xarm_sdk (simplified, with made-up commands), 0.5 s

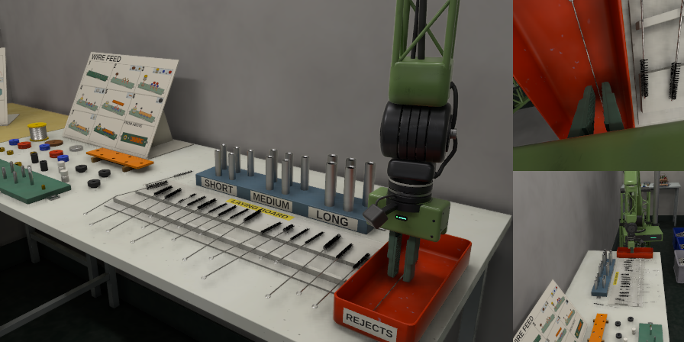R 517 -84 785, -1 5 -100, 99 -15 -2, 14. Base. Camera 401 610 1206, 45 -83 -33, -88 -47 -1
arm.set_servo_cartesian([517.3, -84.1, 784.9, -179.0, -2.7, 81.1])
arm.set_gripper_position(114)
base.move(0.0, 0.0, 0.0)

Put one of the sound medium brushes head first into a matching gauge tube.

arm.set_servo_cartesian([519.0, -83.1, 798.1, -179.2, -2.7, 81.1])
base.move(0.2, 0.0, 0.0)
